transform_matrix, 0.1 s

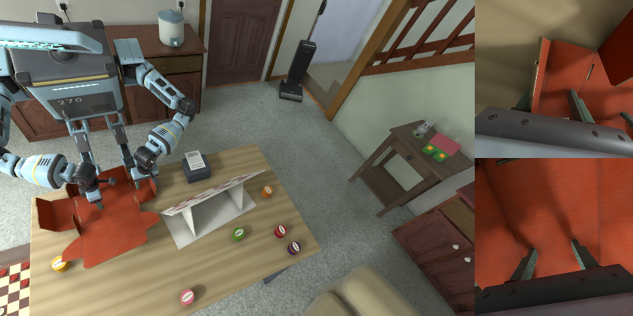R 527 -51 15, 0 0 -100, 100 7 0, 67. L 519 152 18, 1 -13 -99, 6 -99 13, 56. Base. Camera 1197 115 1075, -49 40 -78, 44 88 17
right matrix: -0.069 0.998 0.001 0.527 0.998 0.069 -0.003 -0.051 -0.003 0.001 -1.000 0.015; gripper: 0.067
left matrix: 0.998 0.064 0.006 0.519 0.064 -0.989 -0.132 0.152 -0.003 0.132 -0.991 0.018; gripper: 0.056
base: 0.000 0.000 0.000

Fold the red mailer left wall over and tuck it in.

right matrix: -0.069 0.998 -0.002 0.526 0.998 0.069 -0.005 -0.051 -0.005 -0.003 -1.000 0.002; gripper: 0.068
left matrix: 0.998 0.064 0.005 0.521 0.064 -0.997 -0.040 0.144 0.003 0.040 -0.999 0.015
base: 0.000 0.000 0.001
